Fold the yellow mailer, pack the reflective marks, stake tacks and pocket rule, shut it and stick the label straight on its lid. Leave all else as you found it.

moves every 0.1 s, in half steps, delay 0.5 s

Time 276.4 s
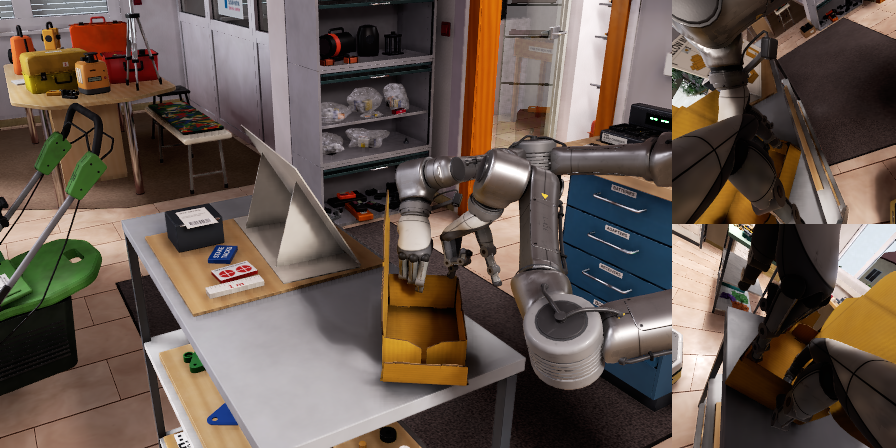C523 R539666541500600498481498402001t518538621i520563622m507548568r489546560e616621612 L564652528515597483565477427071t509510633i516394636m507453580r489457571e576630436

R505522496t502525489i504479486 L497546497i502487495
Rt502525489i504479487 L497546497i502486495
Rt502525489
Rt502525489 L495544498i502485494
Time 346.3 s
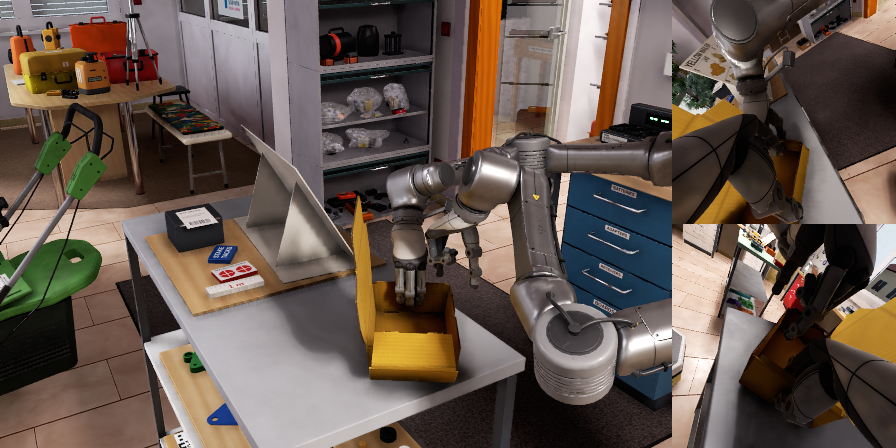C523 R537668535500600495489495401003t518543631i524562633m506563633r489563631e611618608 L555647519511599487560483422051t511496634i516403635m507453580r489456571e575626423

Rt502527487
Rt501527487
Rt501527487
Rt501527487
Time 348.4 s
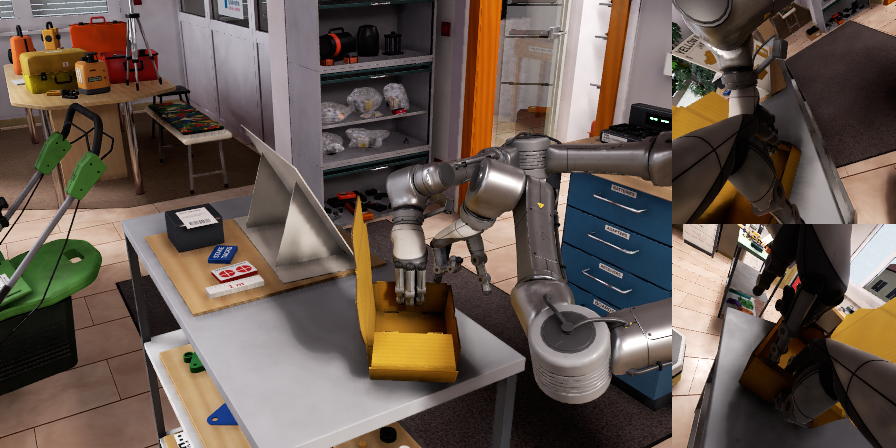C523 R537668535500600495489495401003t518543631i524562633m506563633r489563631e611618608 L557653522513598486566481428073t509510633i516388634m507453580r489456571e576630428

R501512497t500527487 L499536494
R501514497t500527487 L498538495
R501516497t500527487 L496540495i502501501
Rt500527487
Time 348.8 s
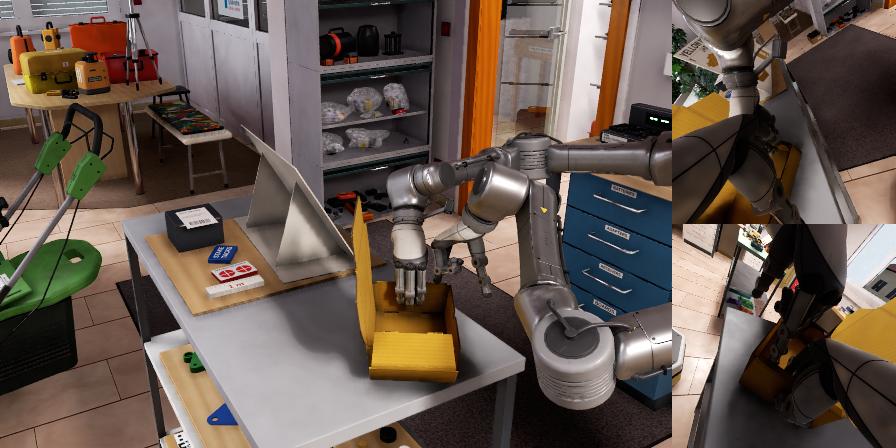C523 R537668535500600495489495401003t518543631i524562633m506563633r489563631e611618608 L558654522510599488567484427074t509510633i516388634m507453580r489456571e576631426

Rt500527487
Rt500527487
Rt500527487 Li503500500
Rt500527487
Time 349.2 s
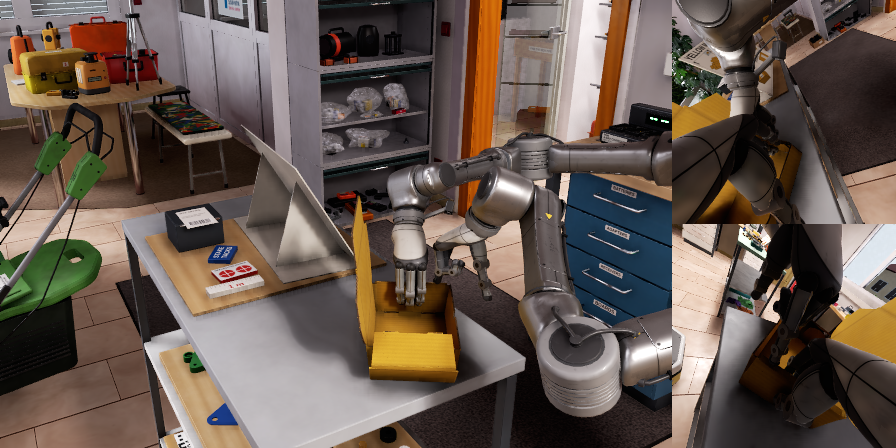C523 R537669535499600495489495401003t518543631i524562633m506563633r489563631e611618607 L558655522508599491567488426074t509510633i515387634m507453580r489456571e577633425

Rt500527487
Rt500527487r500493497
Rt500527487 L498538496
Rt499526487 Li503501500
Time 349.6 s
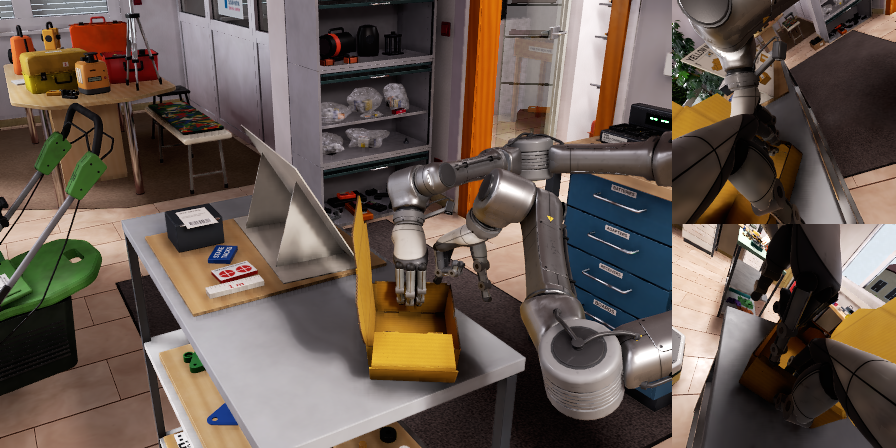C523 R537669535499600495489495401003t518543631i524562633m506563633r489563631e611618607 L558655522507599492567489426073t509510633i516388634m507453580r489456571e577633424

Rt499526487 Li503502501
Rt499527487 Li503504501
Rt499527487 Li503506502
Rt499527487m500493497 Li503507502
Rt499527488 Li503509503
Rt499527488 Li503511504
Rt499527488 Li503513504
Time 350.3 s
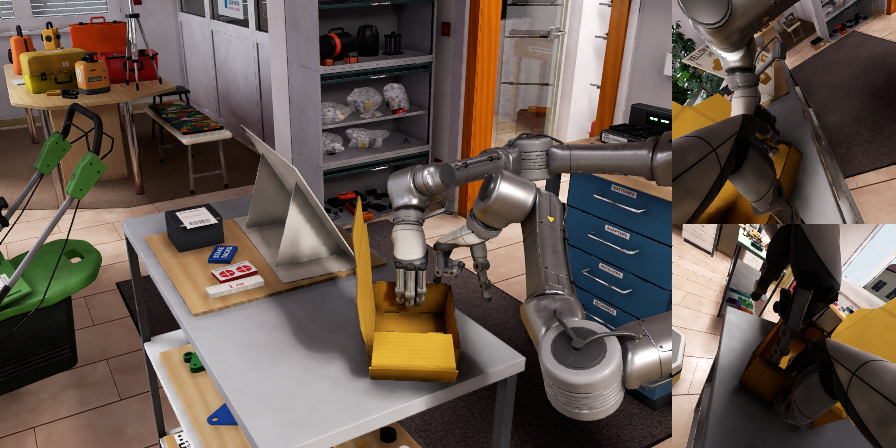C523 R537669535499600495489495401003t518543631i524561633m506563633r488563631e611618607 L558655522507599492567490426074t509510633i516387633m507453580r489456571e577634424

Rt499527487 Li503514504
Rt499527487 Li503513503
R502514499t499527488
Rt499526488
Rt499526488
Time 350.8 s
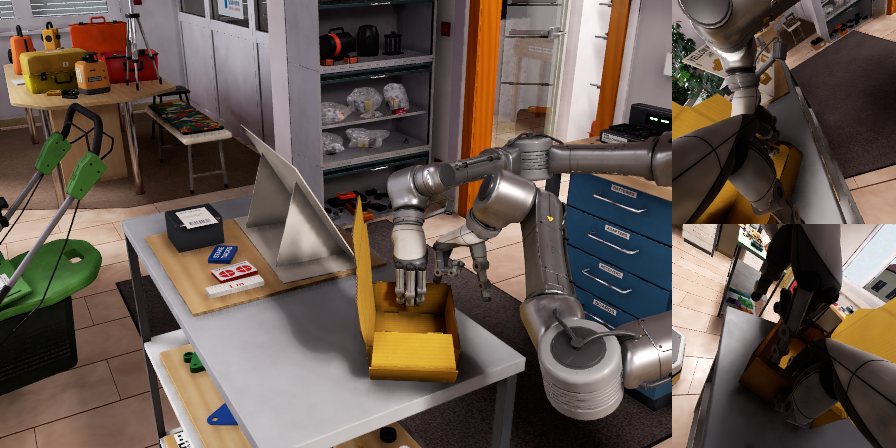C523 R537669535499600495489495401003t517542631i524561633m506563633r488563631e611618607 L557655522506599492567490426073t509510633i516389634m507453580r489456571e577634424

Rt499526488
Rt499526488
Rt499526488
Rt498526488
Rt498526488
Rt498526488
Rt498526488
Rt498526488
Rt498526488
Rt498526488
Rt498526488
Rt498526488
Rt498526488
Rt498526488
Rt498526488
Rt498526488
Rt498526488r501492497
Rt497526488
Rt497526488
Rt497526488r500493497
Rt497526488
Rt497526488
Rt497526488
Rt497526488
Rt497526488
Rt497526488
Rt497526488
Rt497526488
Rt497525488
Rt497525488
Rt497525488
Rt497525488
Rt497525489
Rt497525489 Li503512503
Rt497525489
Rt497525489
Rt497525488
Rt497525488
Rt496525489
Rt496525489
Rt496525489
Rt496525489
Rt496525489
Rt496525489m500492496
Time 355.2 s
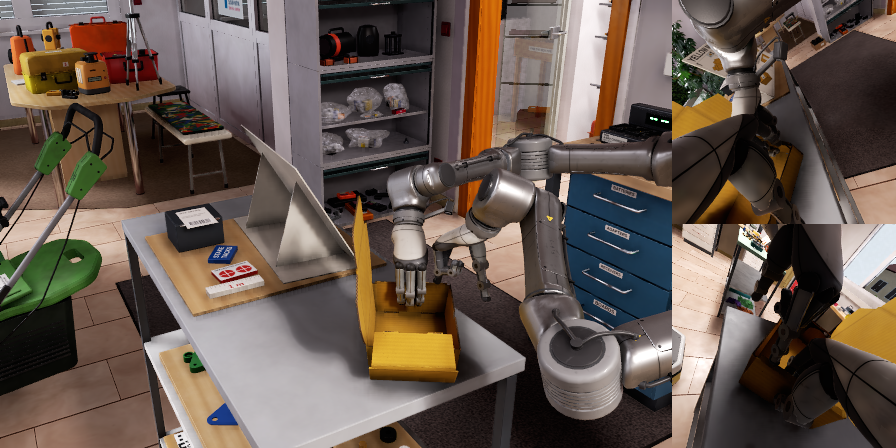C523 R537669535499600495489495401003t517542631i525561633m506562633r489562631e611618607 L557655522507599492567490426073t509510633i517390635m507453580r489456571e577633424

Rt496525489
Rt496525489
Rt496525489
Rt496525489
Rt496525489
Rt496525489
Rt496525489
Rt496525489r500492497
Rt496525489
Rt496525489
Rt496525489r500493497
Rt496525489
Rt496525489
Rt496525489
Rt496525489
Rt496525489
Rt496525489
Rt496525489
Rt496525489
Rt496525489
Rt496525489
Rt496525489
Rt496525489
Rt496525489
Rt496525489
Rt496525489
Rt496525489
Rt496525489
Rt496525489
Rt496525489
Rt496525489
Rt496525489
Rt496525489
Rt496525489
Rt496525489
Rt496525489
Rt496525489
Rt496525489
Rt496525489i498484492
Rt496525489
Rt496525489
Rt496525489
Rt496525489
Rt496525489
Rt494518493i498489495m500494497
Rt494513496i499492497m500496498r500494497
Rt494509497i499494498m500497498r500495497
Rt494508498i499495498m500498499r500495498
Rt495506498i499496499m500499499r500496498
Rt495505499i500497499r500497498
Rt495504499i500498499m500500499
Rt495504499r500497499
Rt496505499i500497500m500499500r500498499
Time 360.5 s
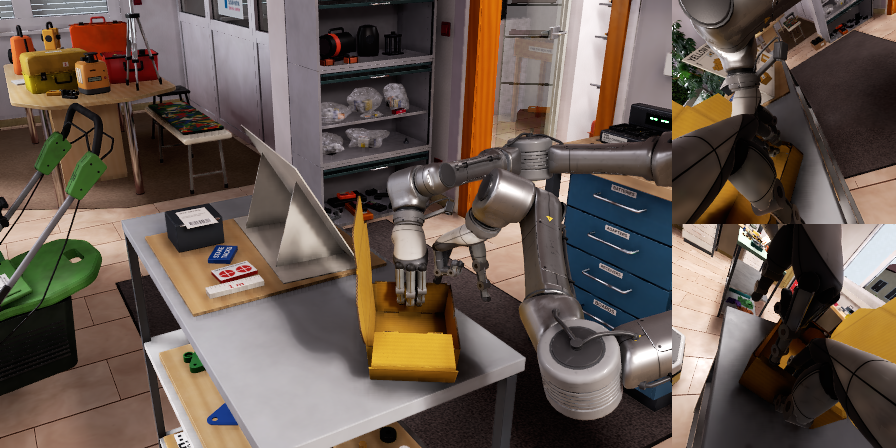C523 R537669535499600495489495401004t517542631i525562633m506563633r489562630e611618607 L557655522507599492567490426073t509510633i517390635m507453580r489456571e577633424

Rt496505499
Rt496505499i500498500
Rt496505499i499498499m500498500r500499499
Rt496506499i499497499 Li502513503
